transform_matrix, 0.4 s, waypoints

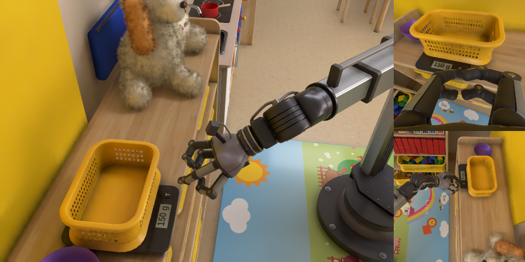R 946 -91 809, 74 -39 -56, -47 -88 0, 0, tips 0 0 147, 18 11 108, -18 11 108, -18 -11 108. Camera 1237 354 1397, -45 -61 -65, -81 59 0
matrix: 0.489 -0.468 0.736 0.946 -0.262 -0.884 -0.388 -0.091 0.832 -0.003 -0.555 0.809; gripper: 0.000; thumb: 0.000 0.000 0.147; index: 0.018 0.011 0.108; middle: -0.018 0.011 0.108; ring: -0.018 -0.011 0.108

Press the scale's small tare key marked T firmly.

matrix: 0.397 -0.468 0.790 0.895 -0.214 -0.884 -0.416 -0.064 0.892 -0.004 -0.451 0.835; middle: -0.018 0.012 0.109; ring: -0.018 -0.011 0.109
